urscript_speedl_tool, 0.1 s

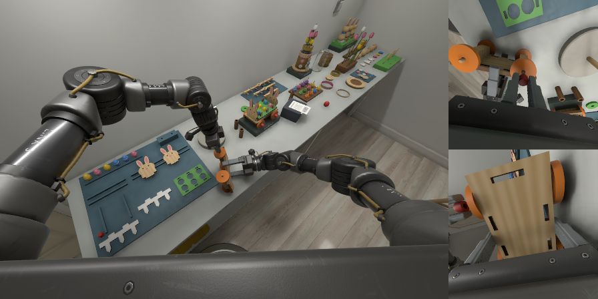R 12 677 380, -98 18 -11, 17 98 3, 99. L -27 583 435, 20 98 3, -12 -1 99, 17. Base. Camera 751, 0 81 59, 100 0 0

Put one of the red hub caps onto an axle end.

speedl(in_tool([0.000, 0.000, 0.000, 0.00, 0.00, 0.00]), a=5) # right
rq_move(48) # right
speedl(in_tool([0.009, -0.003, 0.023, 0.00, 0.00, 0.00]), a=5) # left
rq_move(255) # left
set_base([0.000, 0.000, 0.00])
